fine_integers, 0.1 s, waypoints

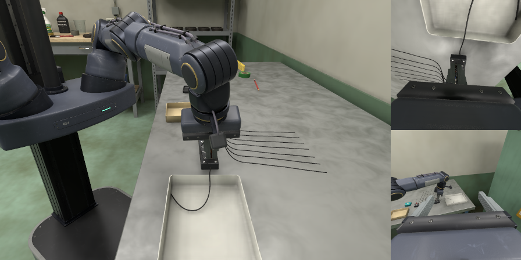R 343 -284 310, 92 38 -11, 39 -92 8, 110. L 623 21 37, -15 32 -93, -81 -58 -7, 3. Camera 862 -368 328, -52 72 -46, 81 59 0
34252,-28357,31030,-21424,-5094,-19428,11000,62288,2092,3714,-25782,12972,4219,277

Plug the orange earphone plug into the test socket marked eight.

34279,-28348,31025,-21424,-5106,-19438,11000,62368,2082,2999,-26057,12837,4143,0
